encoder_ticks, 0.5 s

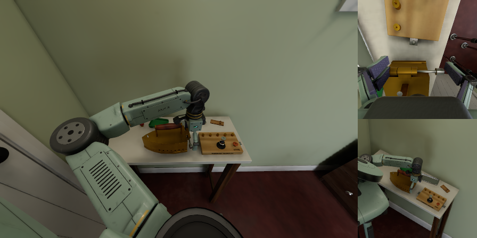R joints -79 100 77 122 -105 -96 16, 605 111 69, 0 0 -100, -88 -48 0, 120. Torso joints 603. Base. Camera 234 31 521, 70 28 -66, 37 -93 0
1152,3185,2926,3436,850,961,2233,120,603,0,0,2048

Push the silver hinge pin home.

1155,3188,2921,3422,846,955,2238,106,603,0,0,2048
